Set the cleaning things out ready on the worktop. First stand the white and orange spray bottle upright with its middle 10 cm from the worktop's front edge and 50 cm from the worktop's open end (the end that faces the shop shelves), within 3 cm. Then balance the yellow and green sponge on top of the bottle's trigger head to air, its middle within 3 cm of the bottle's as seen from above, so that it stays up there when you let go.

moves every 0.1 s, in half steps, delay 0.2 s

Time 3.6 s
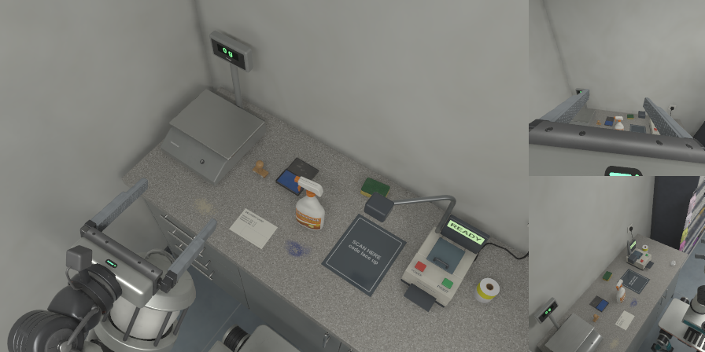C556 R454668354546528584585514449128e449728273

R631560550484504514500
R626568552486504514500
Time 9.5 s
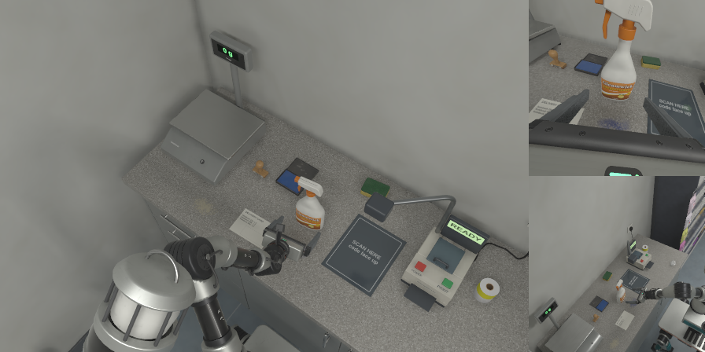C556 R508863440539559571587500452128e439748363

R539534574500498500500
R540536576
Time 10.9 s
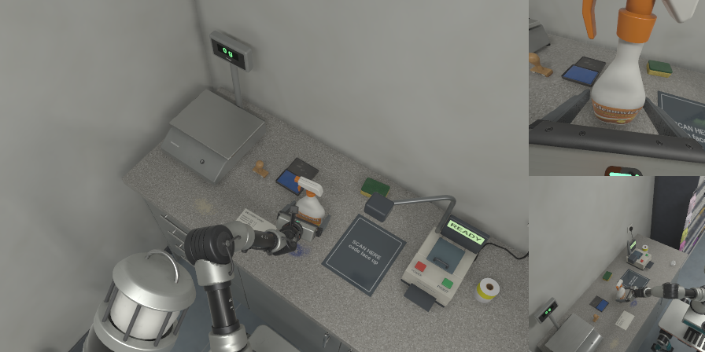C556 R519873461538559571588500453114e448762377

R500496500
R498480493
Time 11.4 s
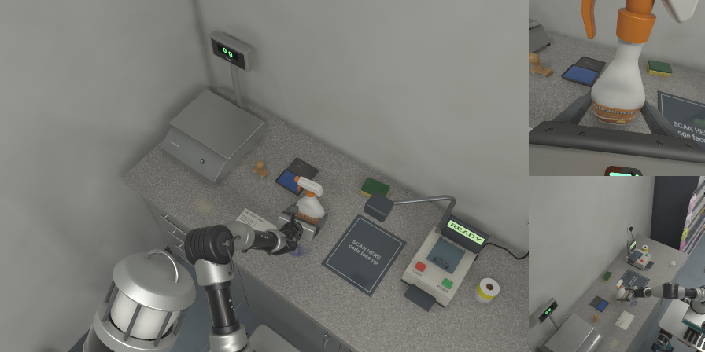C556 R519873460538560571588500453103e448761377

R484438451
R487456459
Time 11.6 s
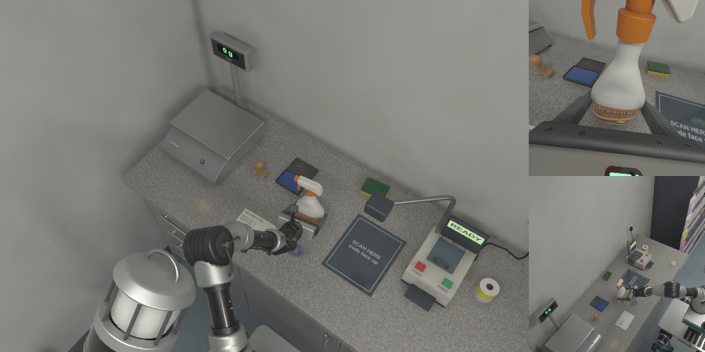C556 R519869459538560571588500453103e448758374

R491472473
R495484485
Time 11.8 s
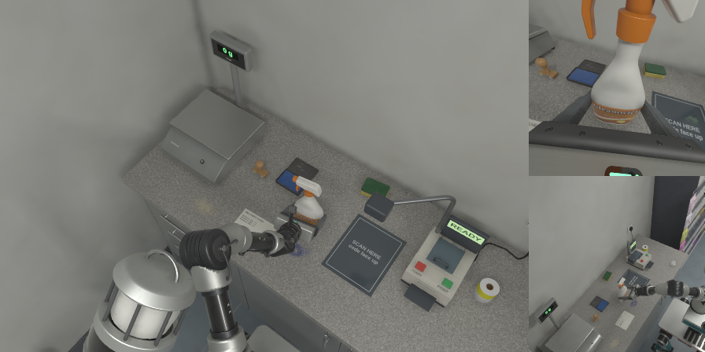C556 R517863454538560571588500453103e447751368

hold
R499492496
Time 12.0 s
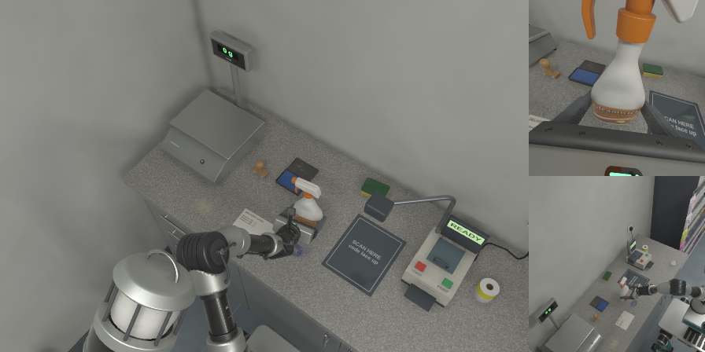C556 R516861452537560571588500453103e447750367

Re507496498
hold
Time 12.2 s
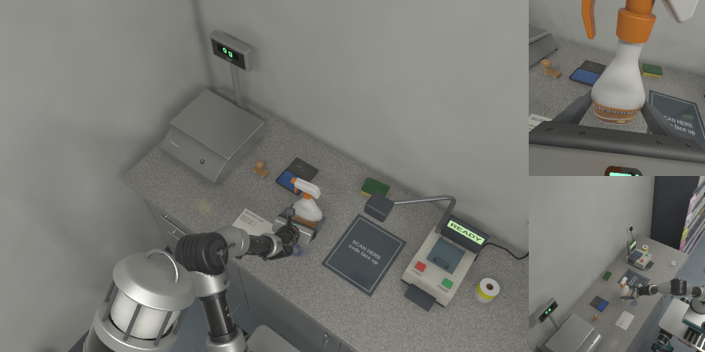C556 R516861451538560571588500453103e446749366

hold
hold
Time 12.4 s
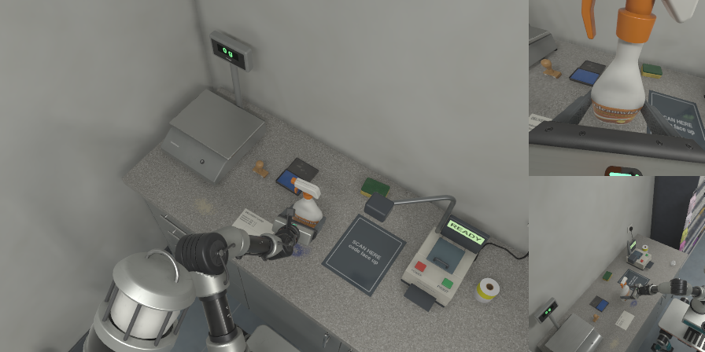C556 R516860451538560571588500453103e447749366

hold
R515496476500508500500
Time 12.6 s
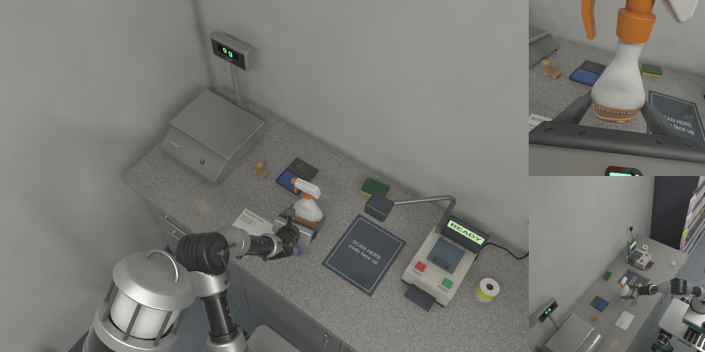C556 R516860451538560571588500453103e447749366

R530498451500518500500
R553498419501532498500
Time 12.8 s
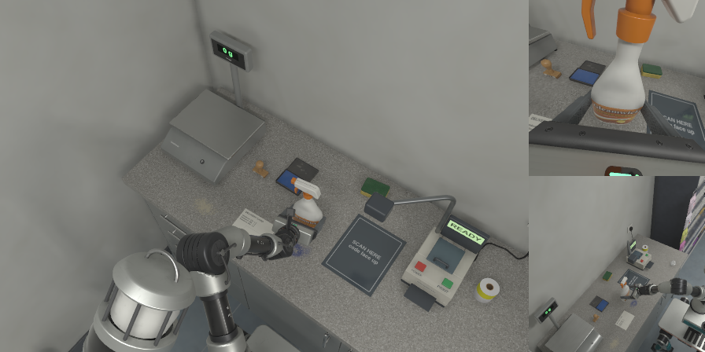C556 R516860451538560571588500453103e447749366

R565498398503542499500
R570500389501548498500
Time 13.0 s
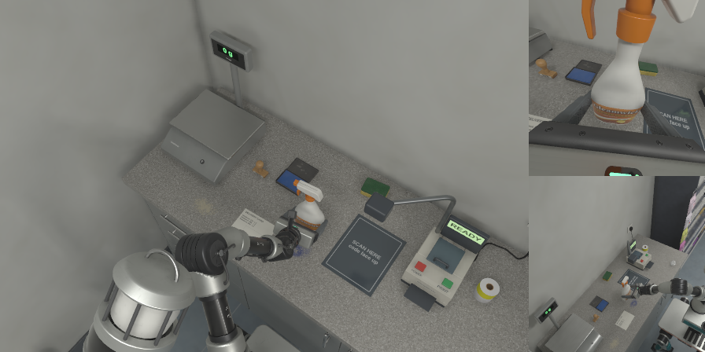C556 R519860447541560569586500449103e447748366

R569500387500552500500
R565500392500552500500
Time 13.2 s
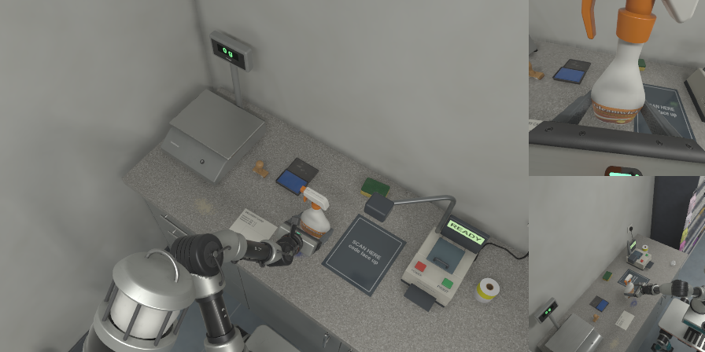C556 R524861439549559564579500439103e444749366

R559500396501552498500
R553500400501552498500
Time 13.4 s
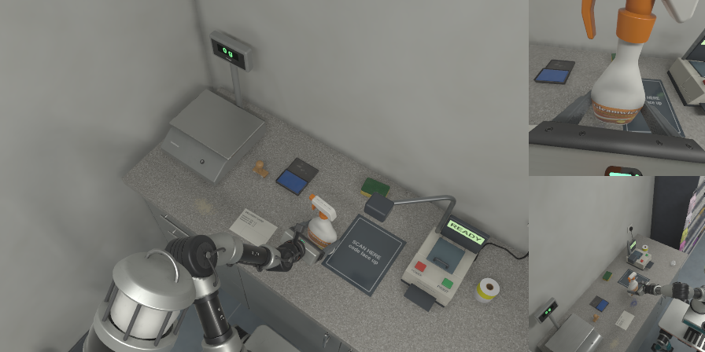C556 R530861430557560556570500428103e440750365

R547500404501552498500
R544498407501554498500
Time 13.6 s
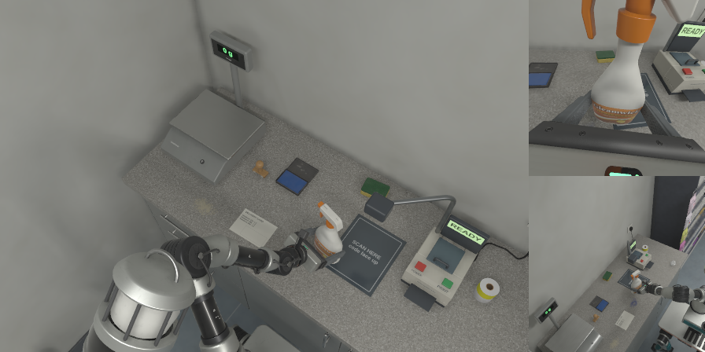C556 R534861422565560548559500419103e436752365

R542498409501552498500
R539498410501552498500
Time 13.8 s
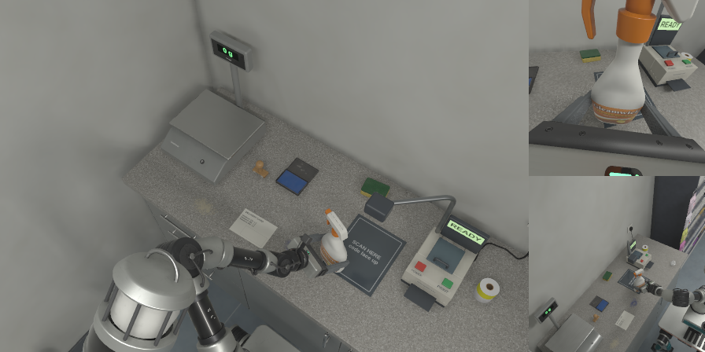C556 R538862415571560538547500412103e431755366

R539500410500552500500
R539500410500552500500
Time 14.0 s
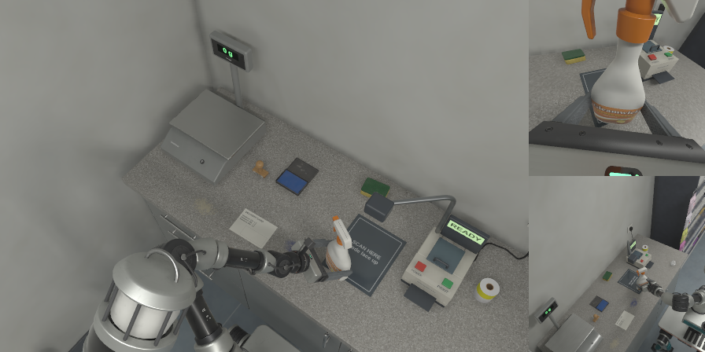C556 R541862408576560527534501406103e426760367

R537500409498552499500
R537498409499552497500e472592530
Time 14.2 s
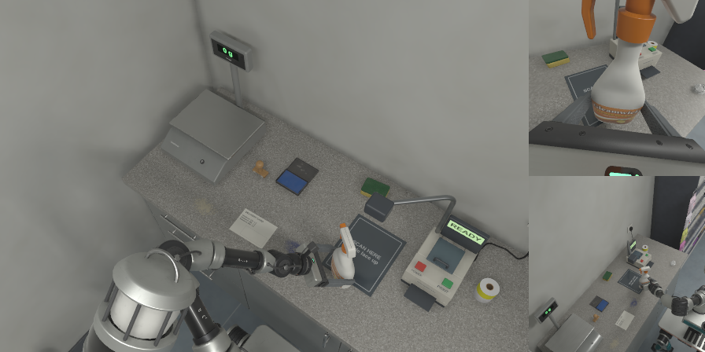C556 R544862401578560516520501402103e422765369

R535498410499552497500
R534498412501552498500
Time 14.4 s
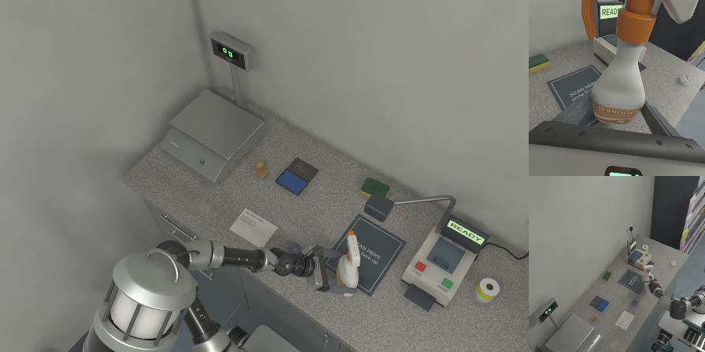C556 R548862393580560505505500400103e420770371

R532504412501550498500
R529522421501544498500
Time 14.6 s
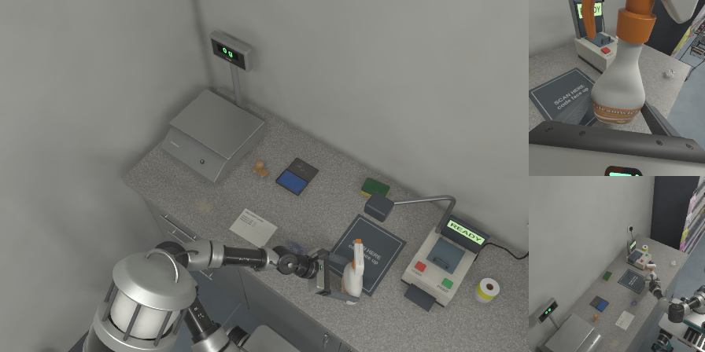C556 R550863386580560493491500400103e418777373

R524542434499536497500
R515552459498524499500
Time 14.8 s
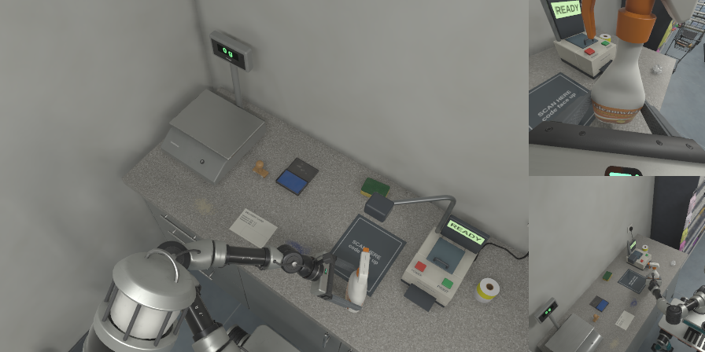C556 R553863379578560482477501403103e418783376

R506550477e516554521
R502536490
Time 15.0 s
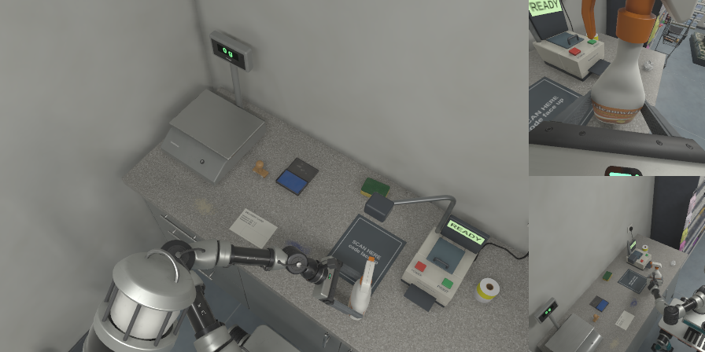C556 R555867374576560474468501405103e420789379

R499522496
hold
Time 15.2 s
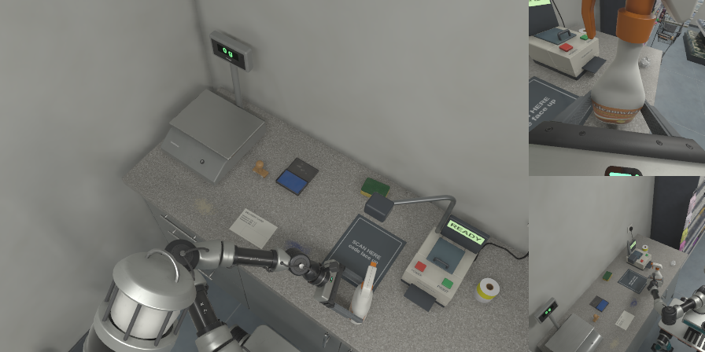C556 R556871373575560472464500407103e422793381

R498502499
hold
